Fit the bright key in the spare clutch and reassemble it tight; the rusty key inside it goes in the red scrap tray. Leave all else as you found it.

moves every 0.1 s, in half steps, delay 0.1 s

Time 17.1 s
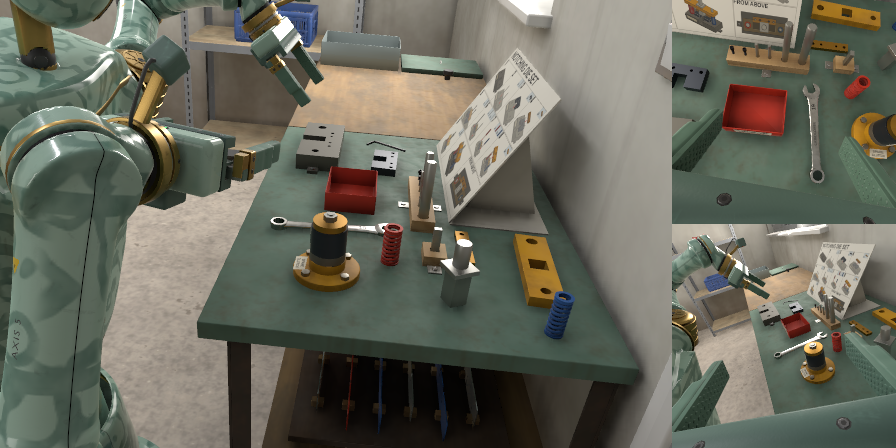C529 R472556393530520593595503469110e444611317 L492577510563577494483507402110e404552559

hold
B495500500
B483500500
L496498501 B467500500
R489496502 B454500500
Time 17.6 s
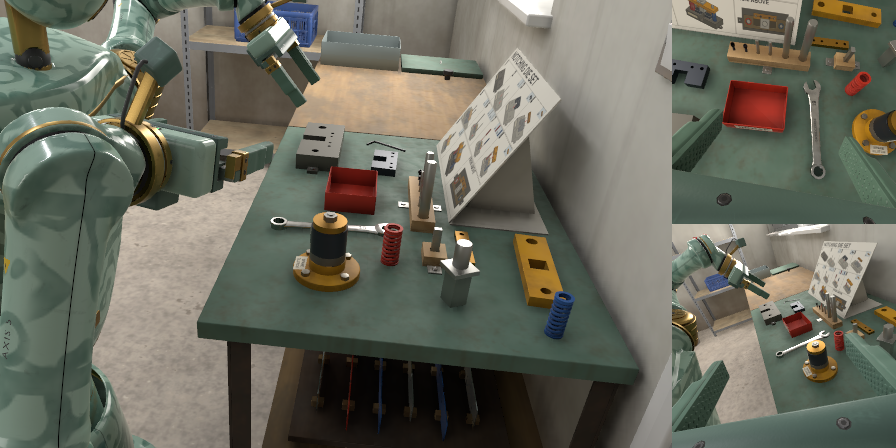C529 R469556393530520593595503469110e441611317 L489577511563578494483507402110e401552559

B447500500
B446500500
B452500499
B464500499
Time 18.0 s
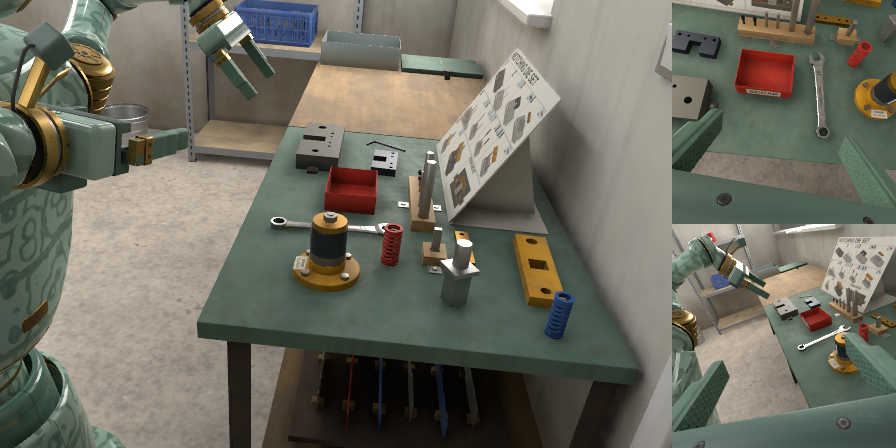C529 R443555398530520593595502469110e416611322 L464577516563577494483507402110e376552564

R504500499 L502500498 B480500500
hold
hold
hold
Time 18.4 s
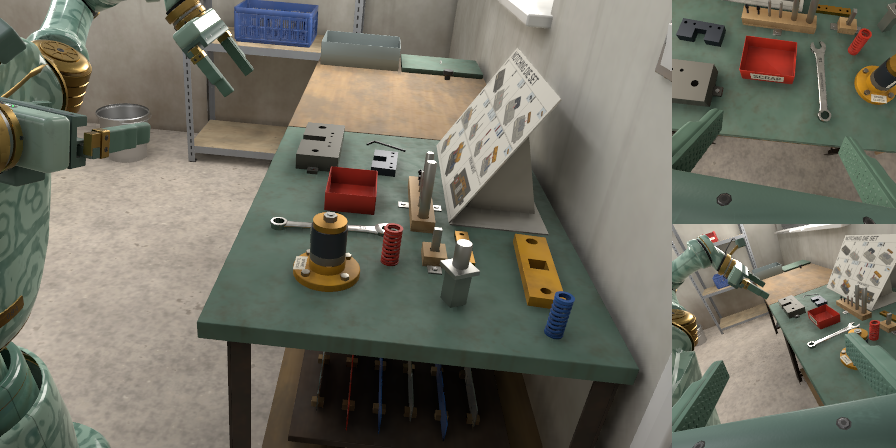C529 R439556399530520593595503469110e411611323 L459577516563577494483507402110e371552565

hold
hold
hold
hold
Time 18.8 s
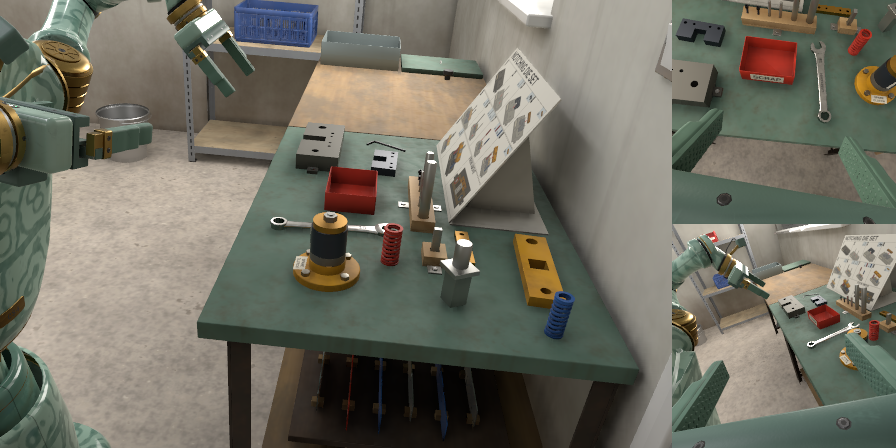C529 R439555399530520593595503469110e411611323 L459577516563577494483507402110e371552565

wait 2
L502500500
L506500499498502502500
L514502499493504503500e525518508
L523504496491506505500e540528513
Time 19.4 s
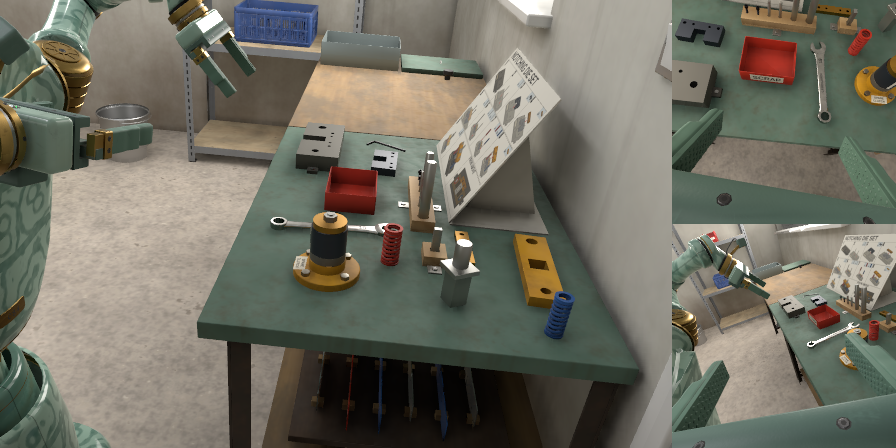C529 R439555399530520593595503469110e411611323 L460577516562578493482505402110e373554566

L533506496489508506500e552534515
L542510491488512508500e565538513
L549516484488516512500e579540510
L555520475487518514500e593542504
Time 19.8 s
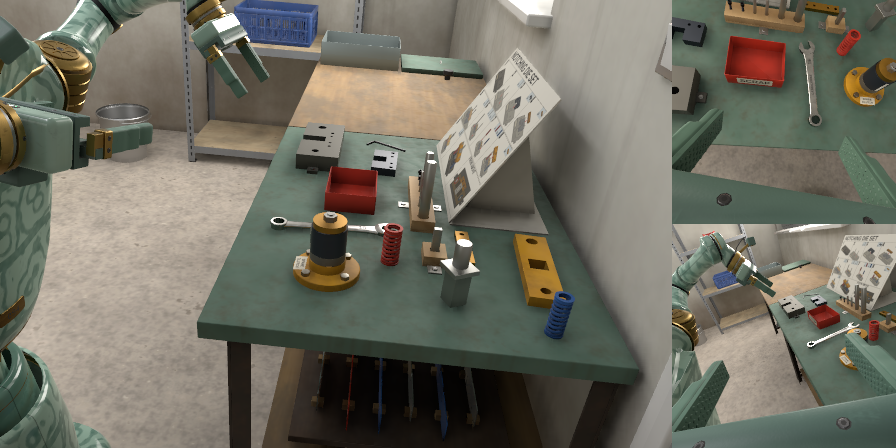C529 R439555399530520593595503469110e411611323 L467578515558580483476497403110e382559568

L561524464489522516500e604542496
L563528454491526517500
L565534442495528517500e620536475
L563534430501532518500e623526461
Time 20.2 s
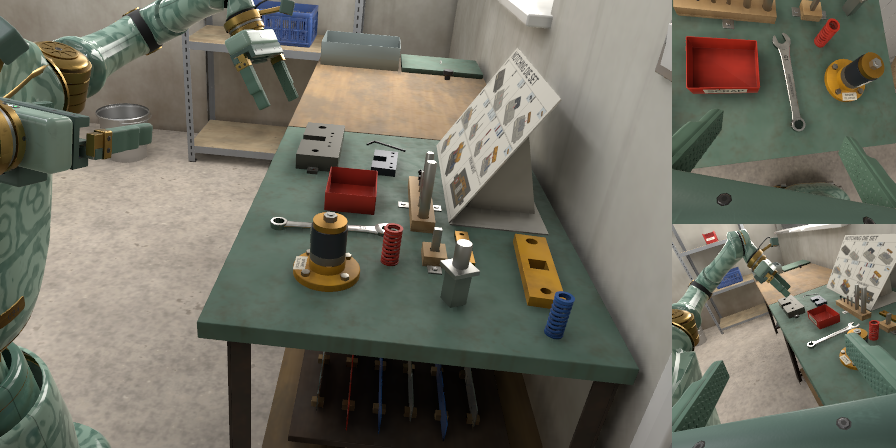C529 R439556399530521593595503469110e411611323 L479584508544584468461485409110e404568567

L559534417505536519500e626514445
L555532410511536518500e619506434
L549530405516536515500e614496421
L541526404518538513500e603486413
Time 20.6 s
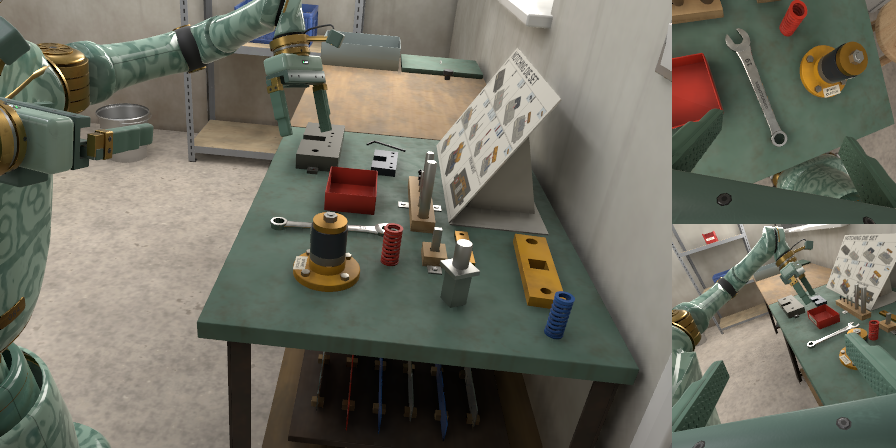C529 R439556399530521593595503469110e411611323 L492591492522590462442481421110e431572556

L533522406523536510500e592478407
L528518412525534508500e578472404
L523510419526532505500e564468404
L515504427526530503500e551468407
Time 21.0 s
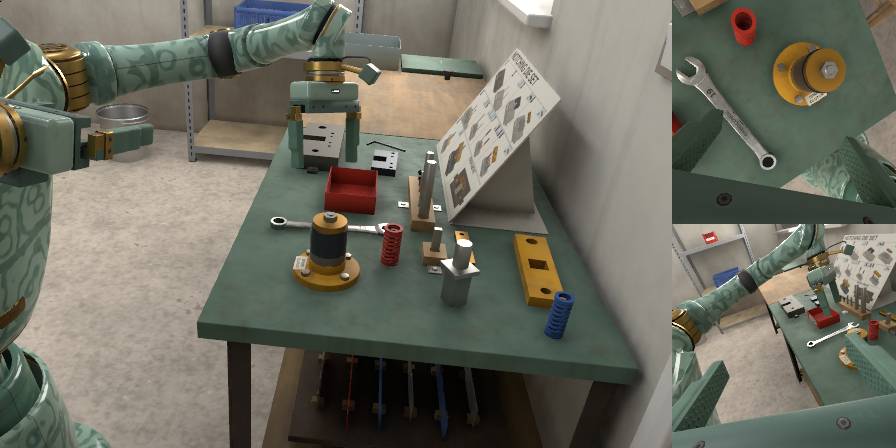C529 R439556399530521593595503469110e411611323 L500596472505596473424486436110e451568536

L511500439524526500500e539470416
L509500449522520500500e527472428
L507498459521518498500e519474436
L504494468517514497500e513478448
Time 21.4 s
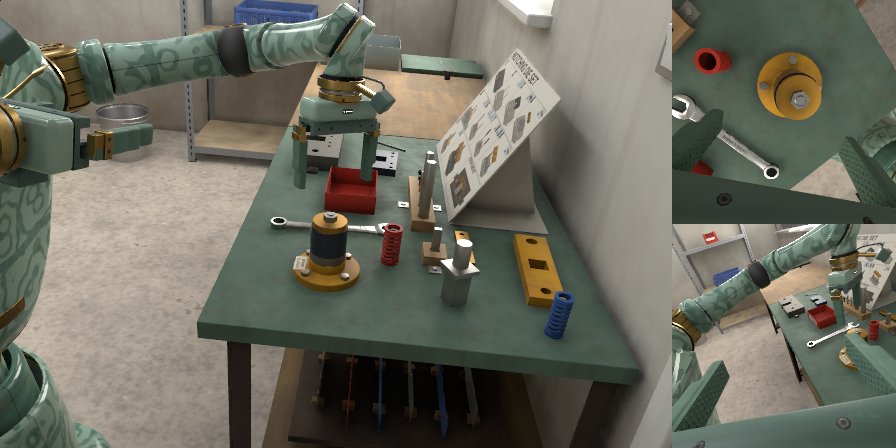C529 R439556399530520593595503469110e411611323 L503598457499600492413495452110e460560514

L502494478511510498500e509484463
L502496486506506499500
hold
hold
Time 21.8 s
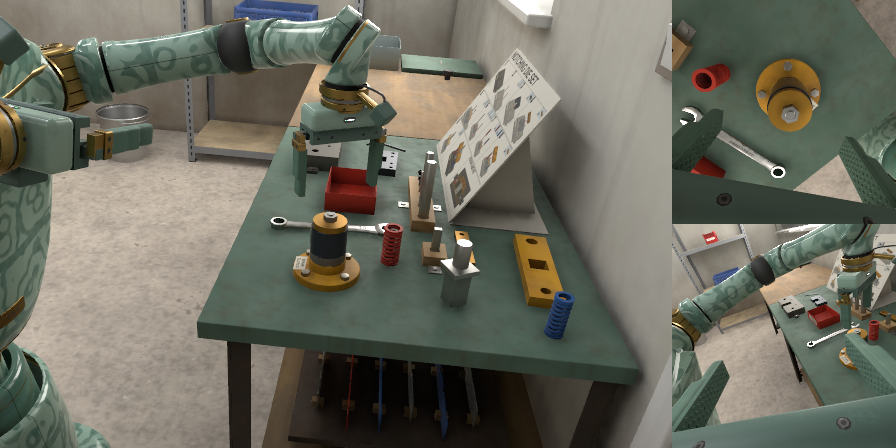C529 R439556399530520593595503469110e411611323 L504597453499600500409499458110e461558509

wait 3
L498498500
hold
hold
L494518501500500500460
L490538498500500500460
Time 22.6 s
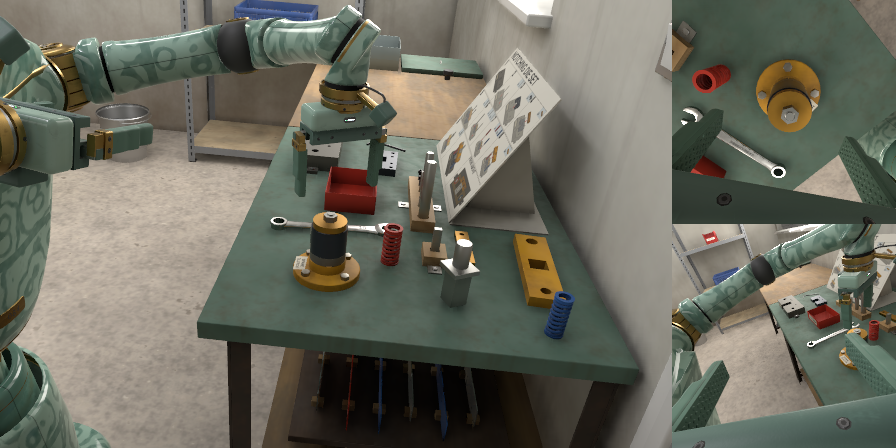C529 R439555399530520593595503469110e411611323 L504597452500600500409500458110e461558509

L490546498500500500460
L494544501
L494540501
L496532499500500500460
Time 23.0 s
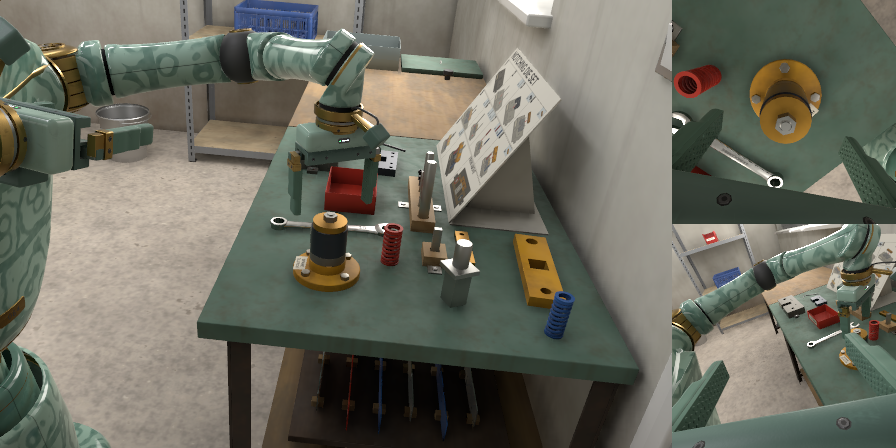C529 R439556399530520593595503469110e411611323 L502606452500600500409500458102e462563511

L498518500500500500460
L500506500500500500467
L500500500500498500468
L500500500
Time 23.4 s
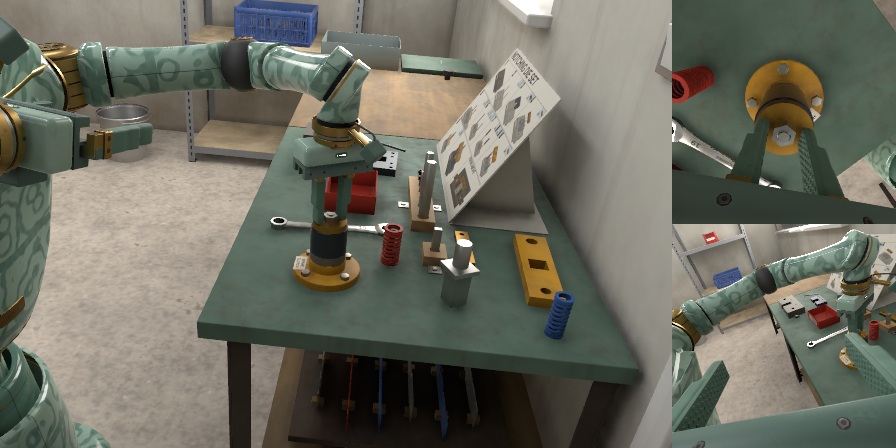C529 R439555399530520593595503469110e411611323 L502610452500600500409500458029e462566511

hold
hold
L498500500500498500500
L500500500500482500500
L500500500500460498500
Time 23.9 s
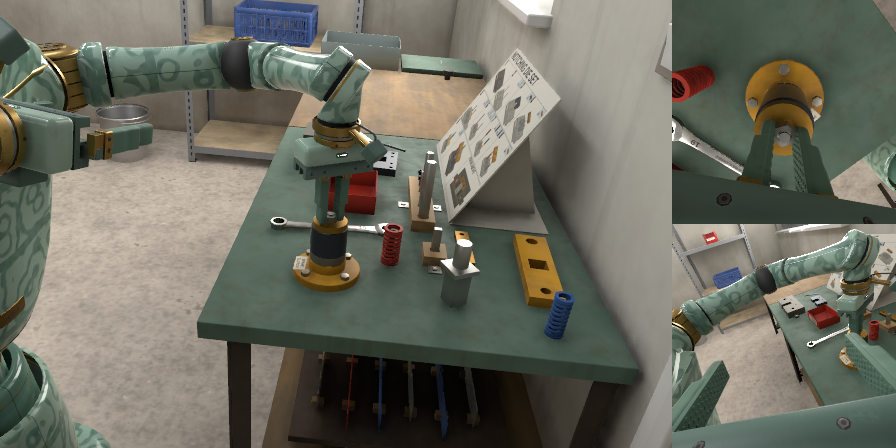C529 R439555399530520593595503469110e411611323 L502610452500600500411500455018e462566511

L500500500500434498500
L500500500500422498500
L500500500500446498500
L500500502500480498500
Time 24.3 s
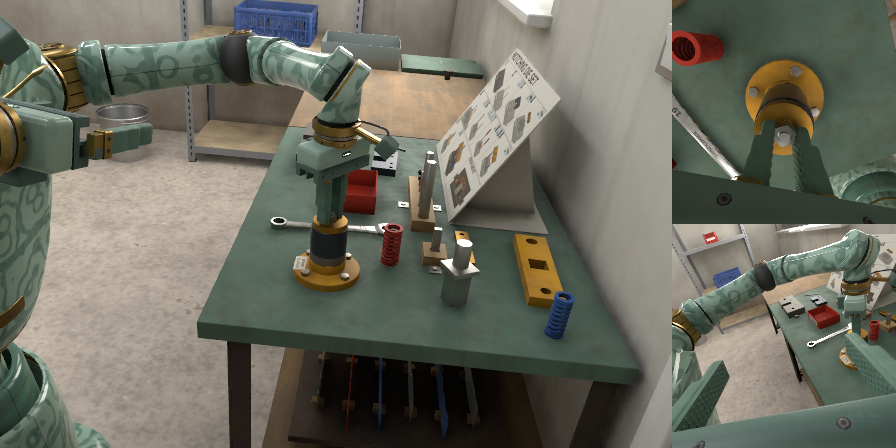C529 R439555399530520593595503469110e411611323 L502610452499600500436499423018e462563511

hold
hold
L500500500500454498500
L502500500500410498500
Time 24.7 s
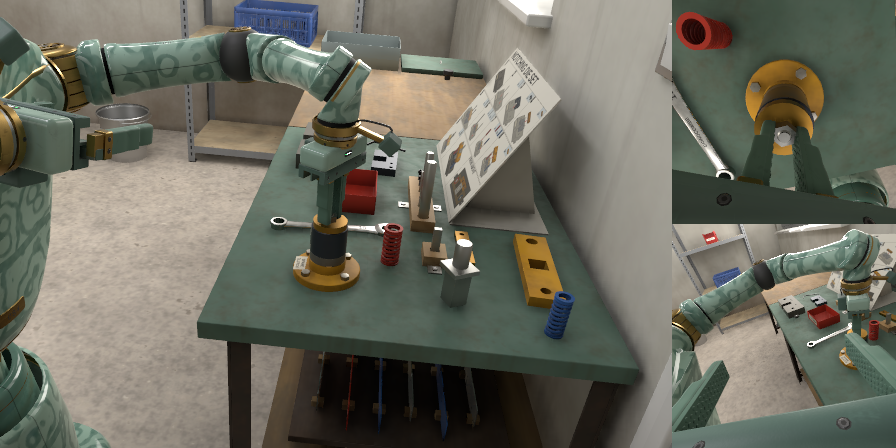C529 R439555399530520593595503469110e411611323 L502610452499600500443499418018e461562511

L502500502500392498500e494464499
L502500502501390496500
L502500502501388496500
L501498504500388498500
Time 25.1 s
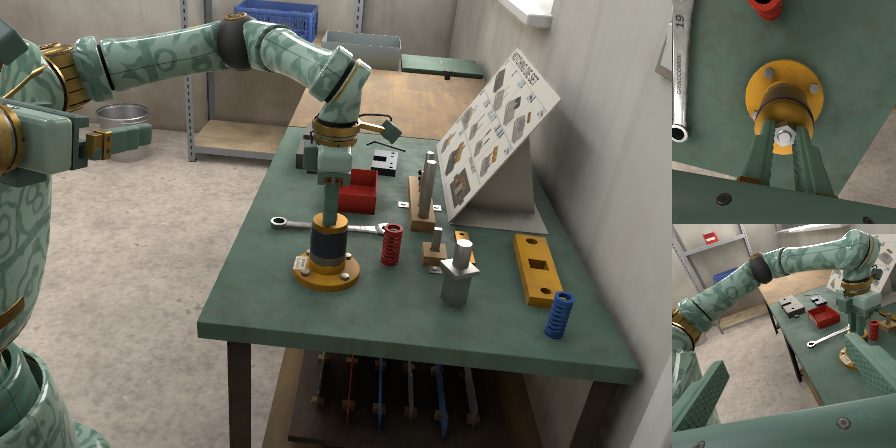C529 R439555399530520593595503469110e411611323 L502610452499600499512500401018e460556511

L501498504500390498500
L501498504500388498500e492462490
L501498504500388498500
L501498506500388498500
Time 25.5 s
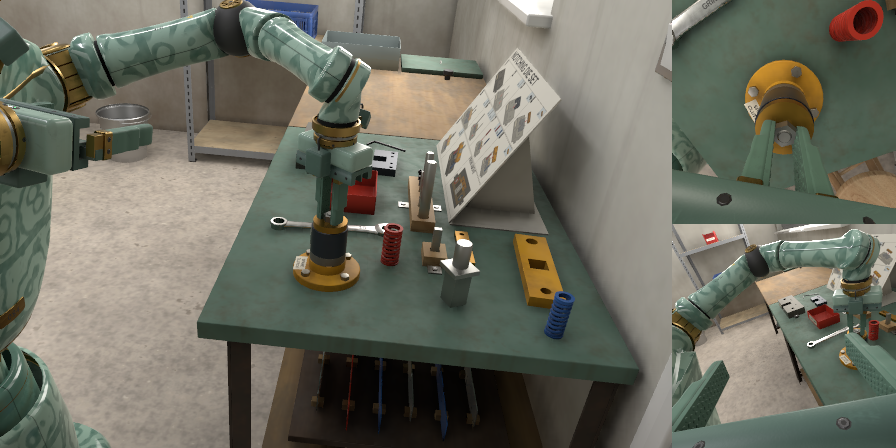C529 R439555399530520593595503469110e411611323 L502610451499600499586500449018e459547509

L501498506500390498500
L501498506500390498500e493478493
L499498506500390498500e498492498
L499498506500388498500e499500504
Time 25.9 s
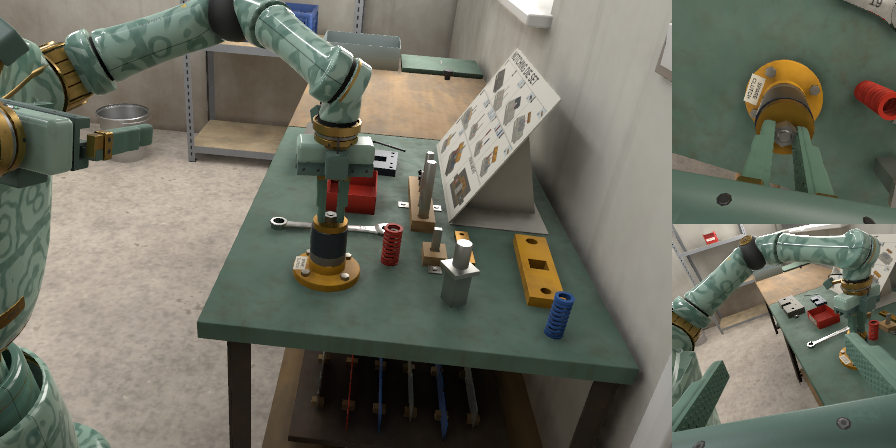C529 R439555399530520593595503469110e411611323 L502610451499600499598501518018e457544508

L499498506500388498500e498496502
L497498506500390498500e498494500
L497498506500390498500e499500504
L497498506500388500500e502504502
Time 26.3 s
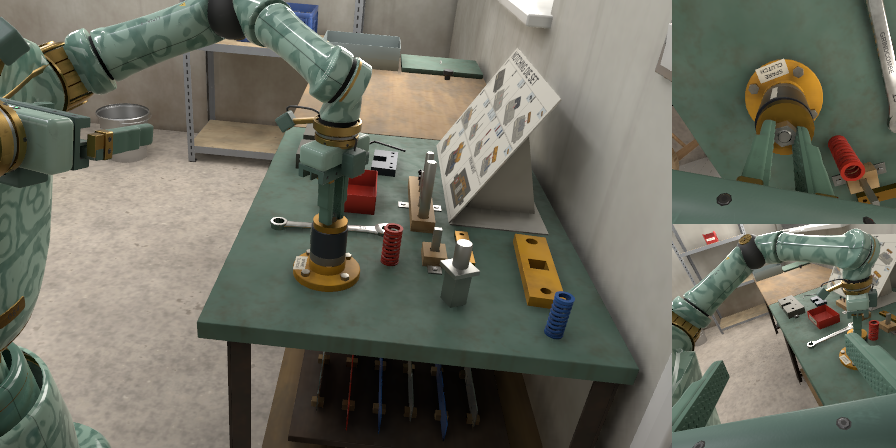C529 R439555399530520593595503469110e411611323 L502610452500600499554501584018e457543508

L497498506500390500500e500498498
L495498503500390500500e500498498
L495498503500390500500e500500502
L495498503500392498500e500500502
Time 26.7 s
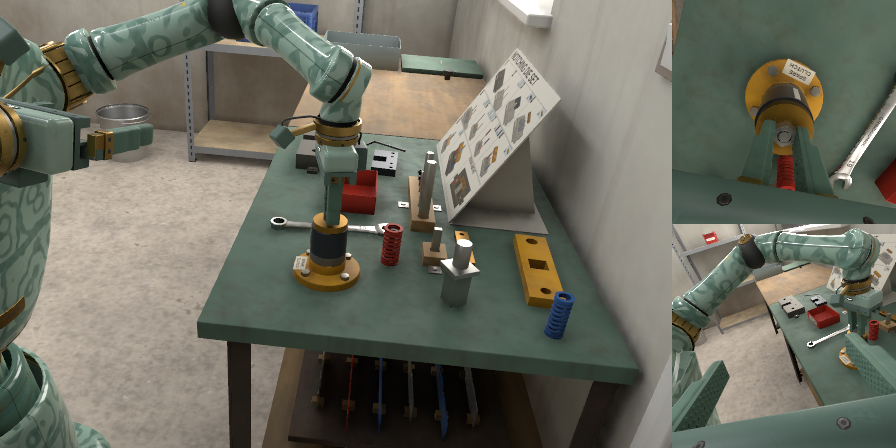C529 R439556399530520593595503469110e411611323 L502610452500600500476500597018e457543508

L495498503500410498500e500500502
L498498502500432500511
L498498502500462500500
hold
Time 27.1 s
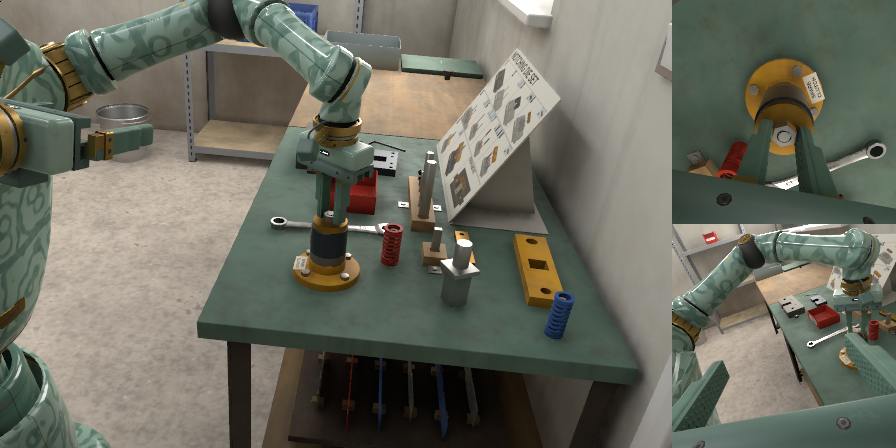C529 R439556399530520593595503469110e411611323 L502610452500600500421499562029e457543507

L498498500
hold
hold
L498498500500546500500
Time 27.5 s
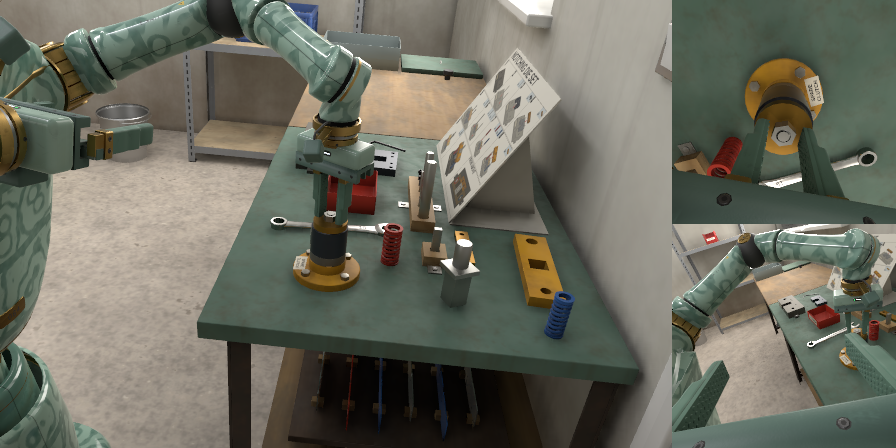C529 R439555399530520593595503469110e411611323 L502610452500600500418500557029e457542507

L498498500500592500500
L498500502500612502500
L500500502502612502500
L500500500502614500500
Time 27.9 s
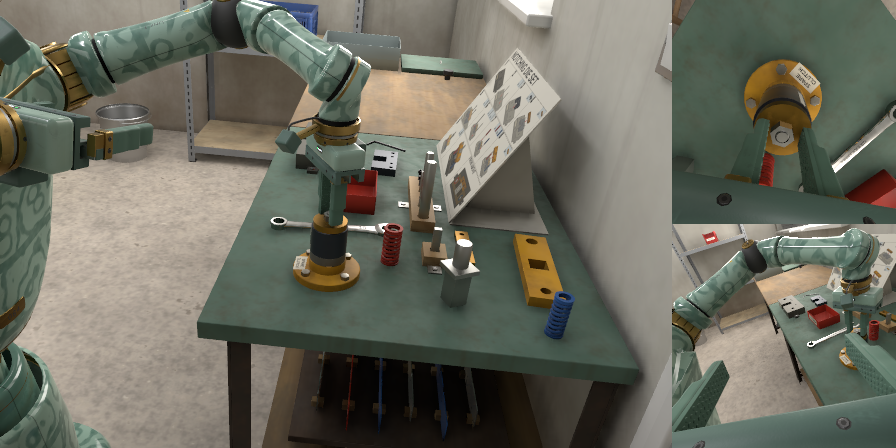C529 R439555399530520593595503469110e411611323 L502610452500600500478500597029e459549510

L498500498500614500500
L498500500500612502500
L498500500502612502500
L498500500502614500500
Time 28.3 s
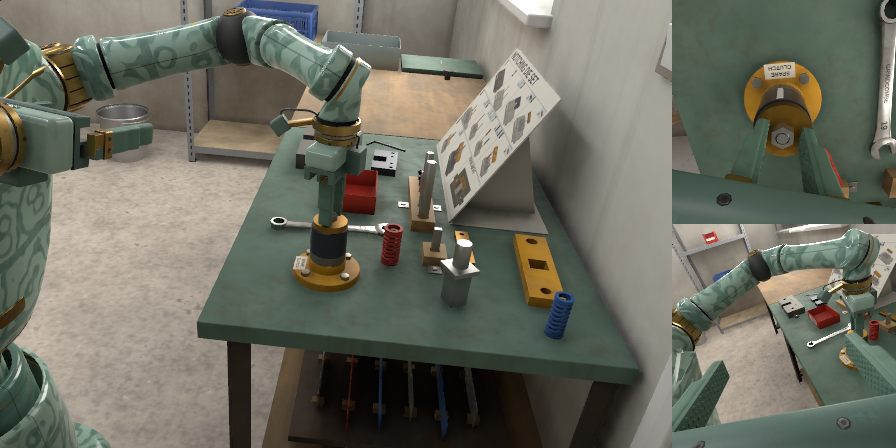C529 R439555399530520593595503469110e411611323 L502610452499600500557500582029e461556511

L498498500500614500500
L498498500500612500500
L500500500502614500500
L500500500502614500500
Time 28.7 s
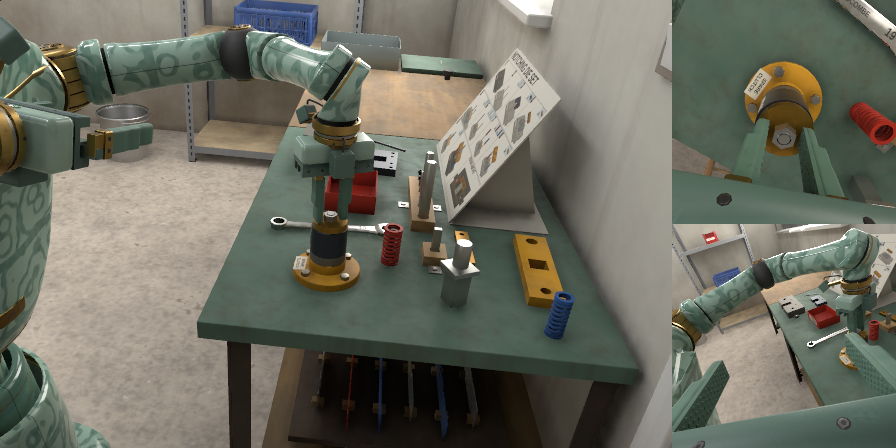C529 R439555399530520593595503469110e411611323 L502610452500600500599500513029e462563511

L498500500502614502500
L498500500500612502500
L498500500500614500500
L498500500500614500500
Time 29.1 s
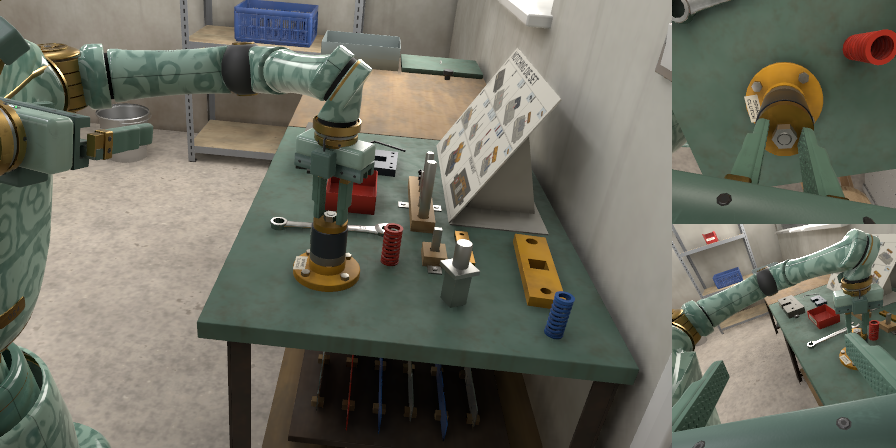C529 R439555399530520593595503469110e411611323 L502610452500600500582500443029e462568511

L498498500502614500500
L498498500502612500500
L498500500500614502500
L498500500500614502500e499522492
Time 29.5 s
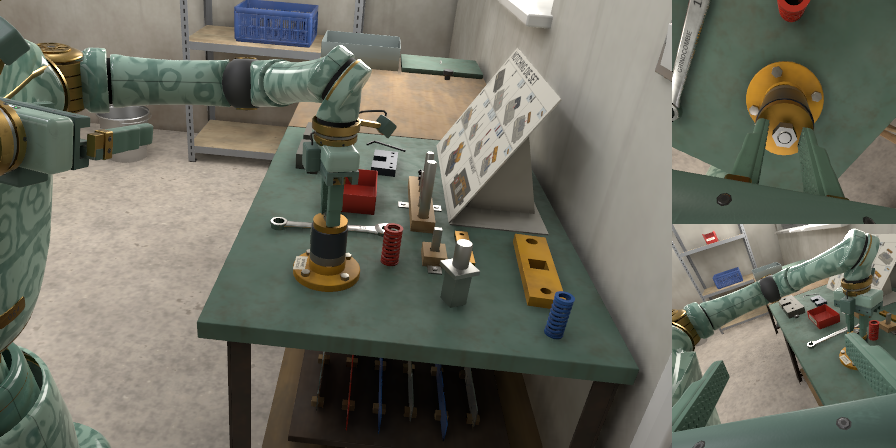C529 R439555399530520593595503469110e411611323 L502610452500600500503500400029e463576509

L500500500500612500500e501508496
L500498500500612500500e500502500
L498500500500610500500e500500500
L498498500500592500500
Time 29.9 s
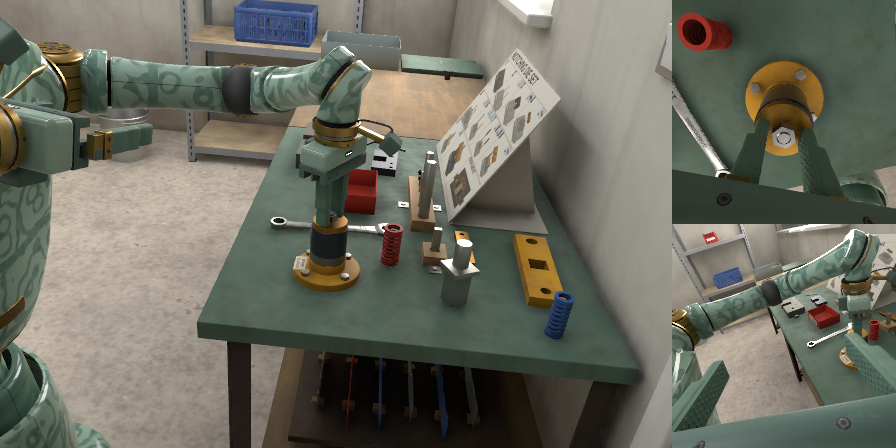C529 R439556399530520593595503469110e411611323 L502610452500600500436500423029e463577508

L498498502500570500500e500498500
L500498500500540500500
hold
hold
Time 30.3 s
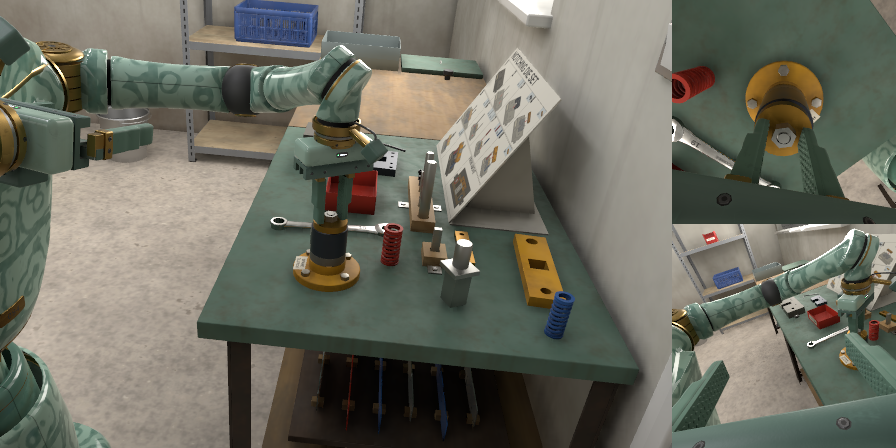C529 R439556399530520593595503469110e411611323 L502609452500600500410500457029e463577508

L498500502500498500471
hold
hold
L498498500
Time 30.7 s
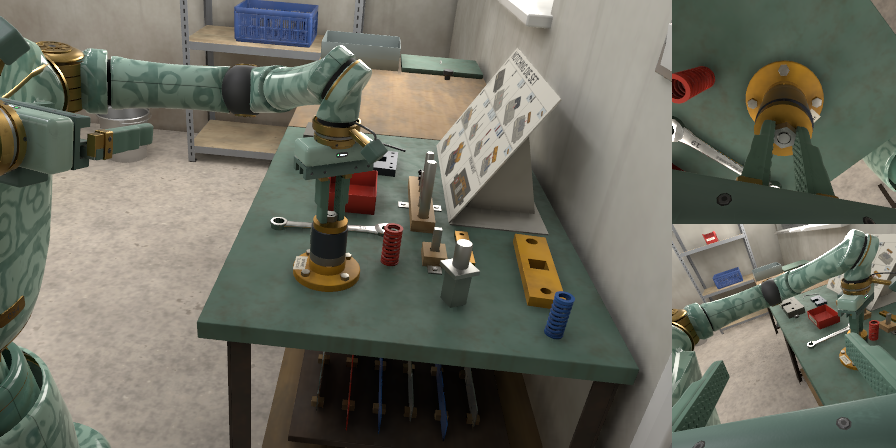C529 R439556399530520593595503469110e411611323 L502610452500600500410500457018e463577508

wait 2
L498498500500454500500
L498498500500408500500
L498498500500388500500
L500498500500386498500
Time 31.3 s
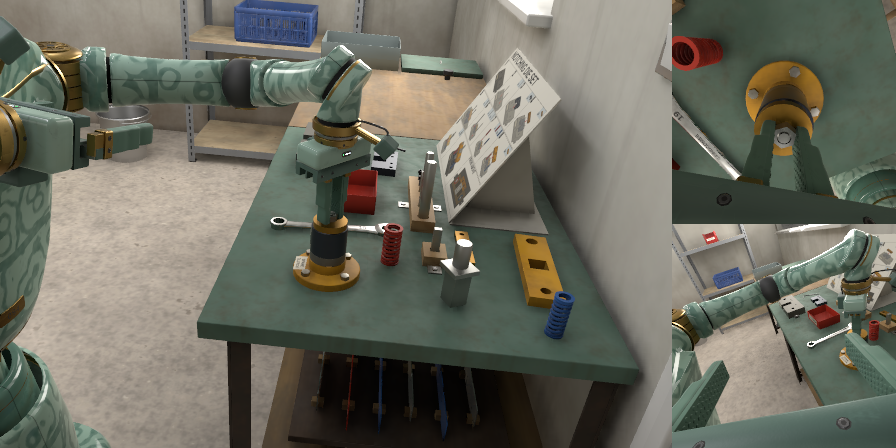C529 R439555399530520593595503469110e411611323 L502610452500600500436500423018e463574509

L500498500500386498500
L500498502500386498500
L500498502500386498500
L500498502500386498500
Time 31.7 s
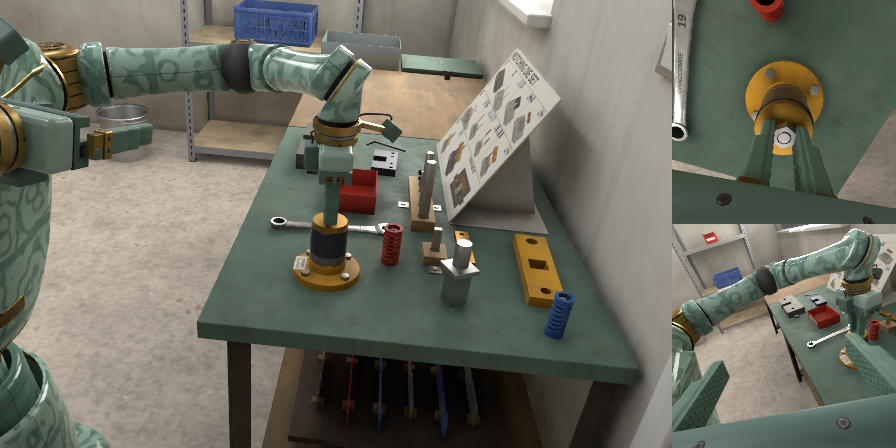C529 R439555399530520593595503469110e411611323 L502610452499600500514500401018e462567511

L500498502500386498500
L500498502500388498500
L500498502500388498500
L500498502500386498500
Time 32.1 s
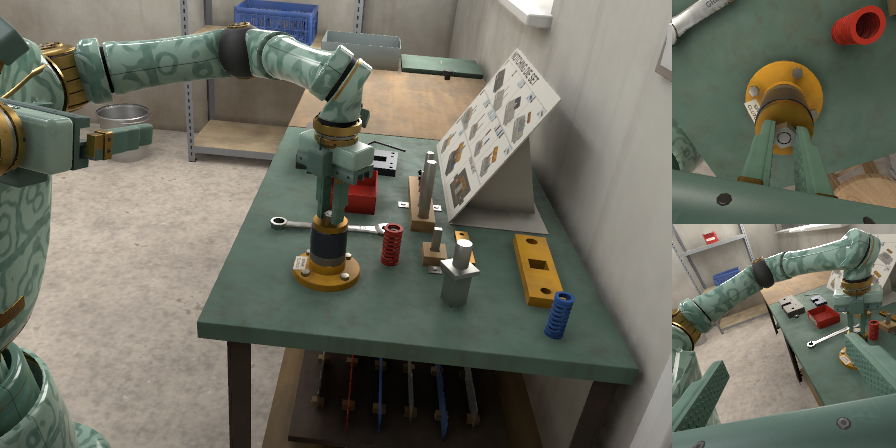C529 R439555399530520593595503469110e411611323 L502610452499600500588500452018e461559511

L500498502500386498500
L500496502500386498500
L500496502500388498500
L500496502500388498500
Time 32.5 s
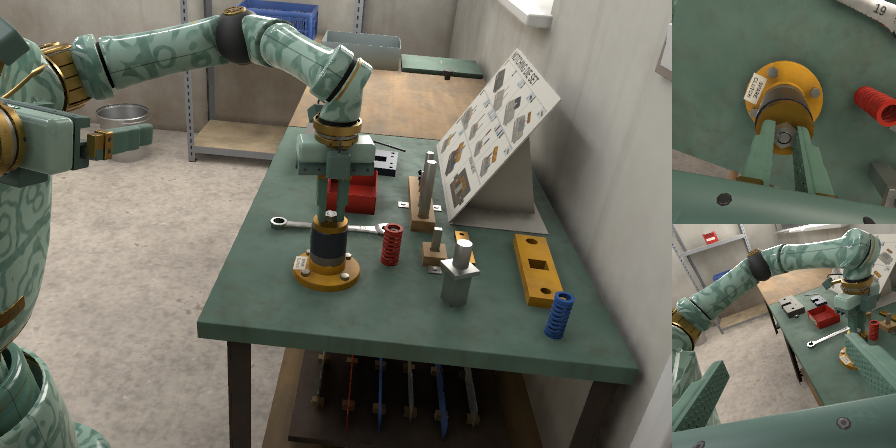C529 R439556399530520593595503469110e411611323 L502610452499600499594501533018e460552510

L500496502500386498500
L500496502500388498500e490460490
L500496502500388498500
L500496502500386498500e492472490
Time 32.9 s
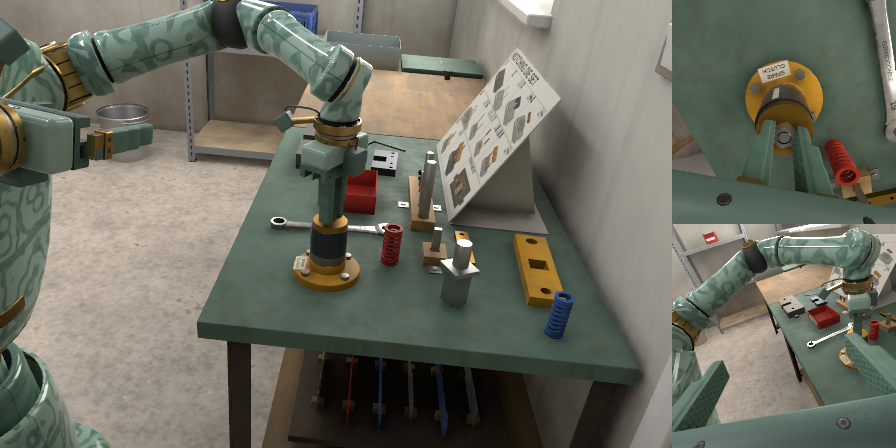C529 R439556399530520593595503469110e411611323 L502610452499600499548501588018e458547509

L500496502500386498500e495484495
L500496502500388498500e498494498
L500496502500386498500e500498500
L500496502500390498500e500500502
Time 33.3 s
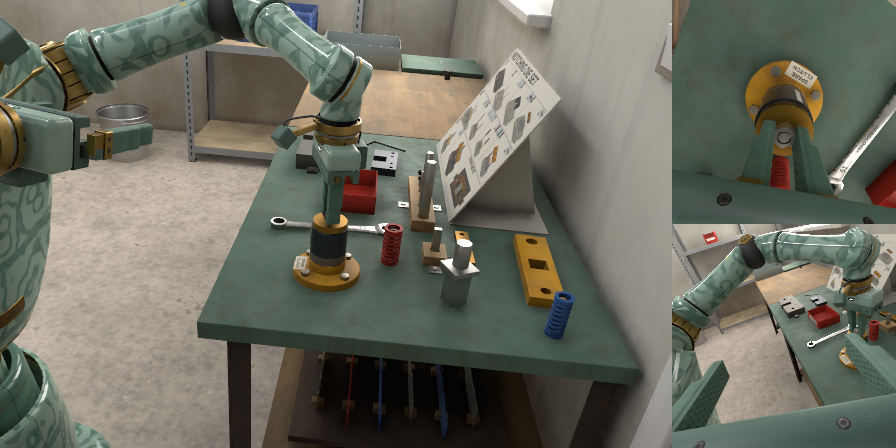C529 R439556399530520593595503469110e411611323 L502610452499600499467500594018e457543508

L500496502500408498500e500498498
L500496502502430498511
L500496502502462498500
hold
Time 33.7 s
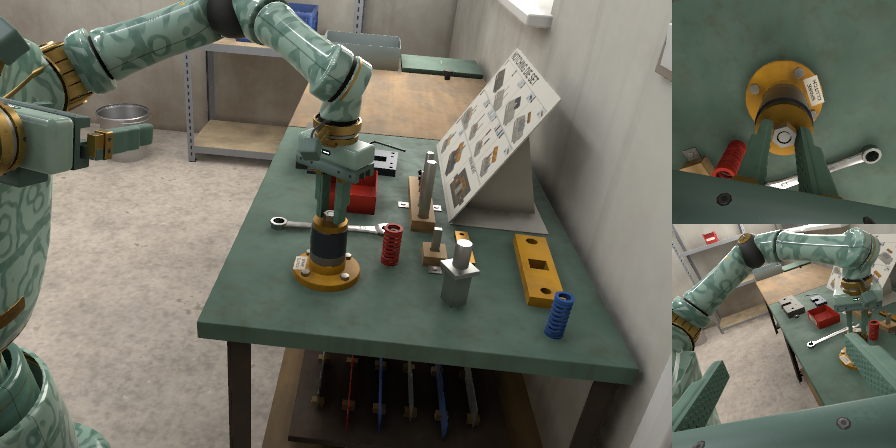C529 R439555399530520593595503469110e411611323 L502609452500600500418500557029e457542507

hold
hold
hold
L498500500500546500500
L498500500500592500500
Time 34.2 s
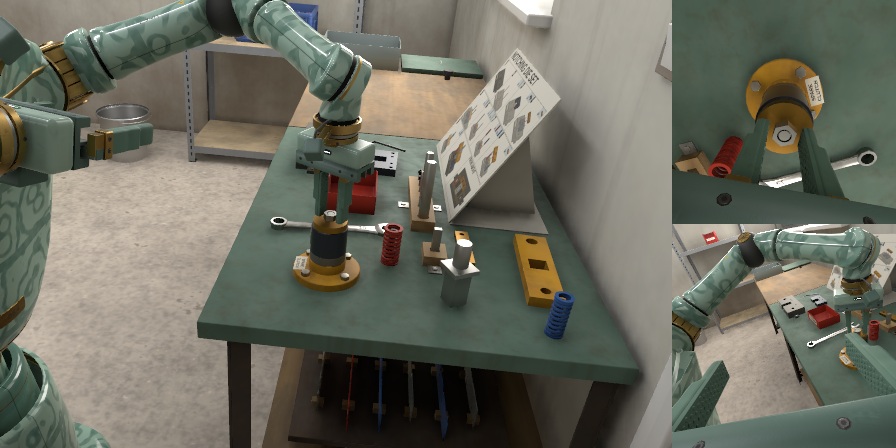C529 R439555399530520593595503469110e411611323 L502609452500600500418500557029e457542507

L498500500500612502500
L500500500502614502500
L500500500502614500500
L498500500500614500500
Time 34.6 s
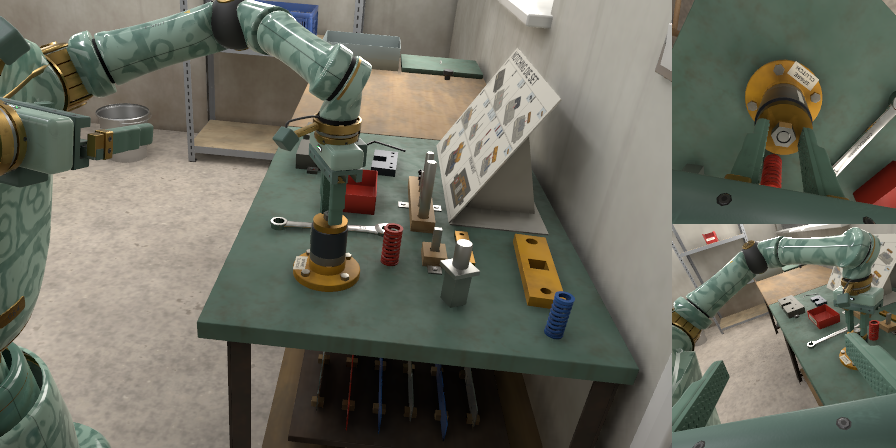C529 R439555399530520593595503469110e411611323 L502609452500600500477500597029e459549509

L498498502500614500500
L498498502502614500500
L498500500502614500500
L498500498502612502500
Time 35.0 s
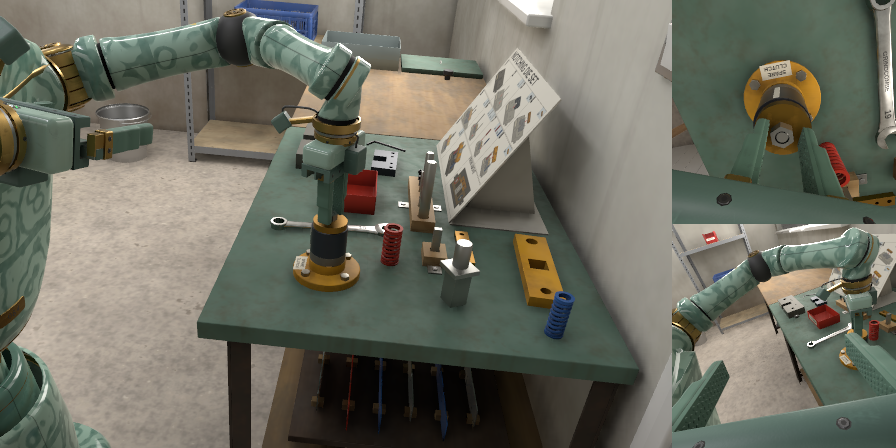C529 R439555399530520593595503469110e411611323 L502609452500600500566500575029e461557511

L500500500502612502500
L500500500500614500500
L498500500500614500500
L498500500502614500500
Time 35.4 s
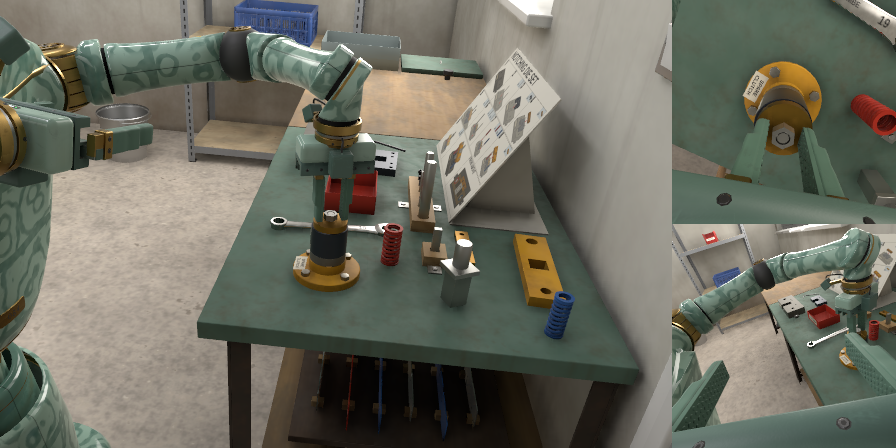C529 R439555399530520593595503469110e411611323 L502609452500600500599500513029e462563511

L498500500502612500500
L498500500502612502500
L498498500500614502500
L498498500500614500500
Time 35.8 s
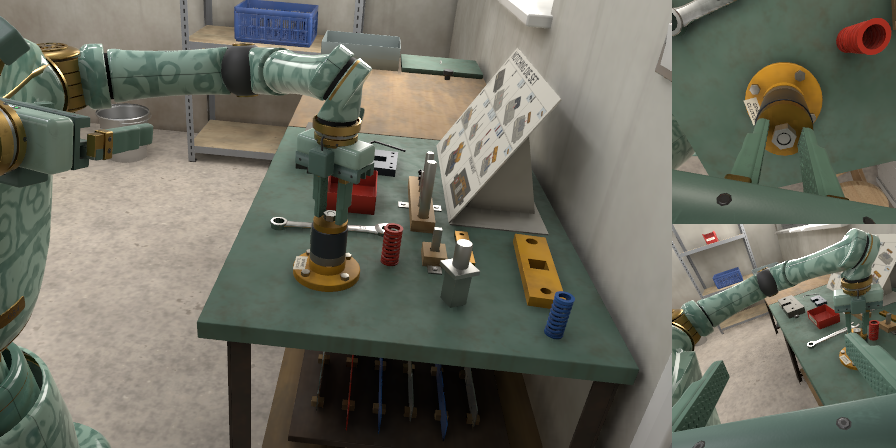C529 R439555399530520593595503469110e411611323 L502609452500600500576500435029e462569510

L498500502500614500500
L500500500500612500500
L500500500500612500500
L498498500502614500500e501508496
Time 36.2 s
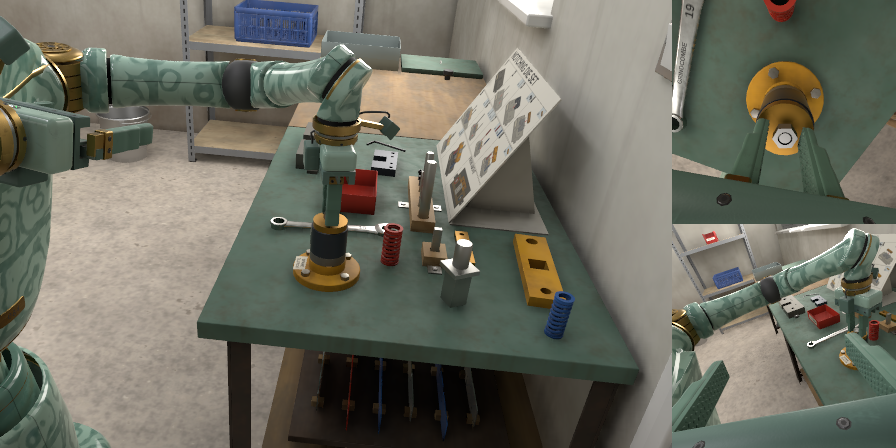C529 R439555399530520593595503469110e411611323 L502609452500600500503500400029e463576509

L498498500502614500500e500496500
L500496500500610502500e500494500
L500500502500594502500
L500500502500570500500e500500500
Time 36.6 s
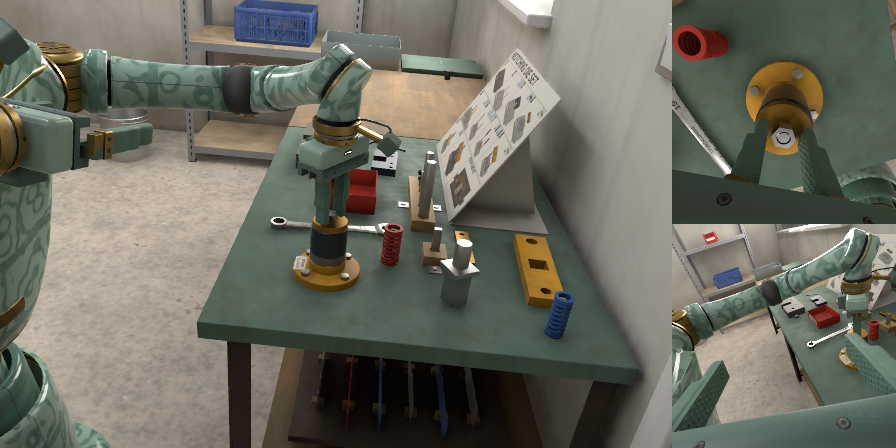C529 R439555399530520593595503469110e411611323 L502609452500600500429500430029e463577508

L498500500500538500500
hold
L498500500500502500500
L500498500500500500471
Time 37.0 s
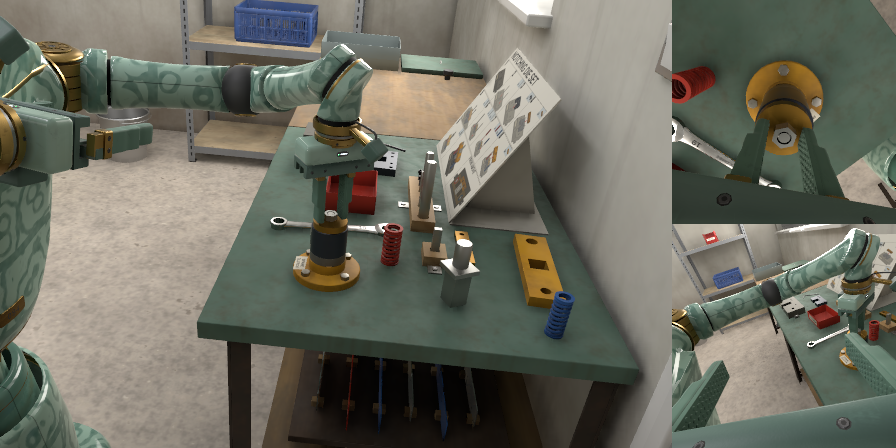C529 R439555399530520593595503469110e411611323 L502609452500600500410500457029e463577508

hold
hold
hold
hold
hold
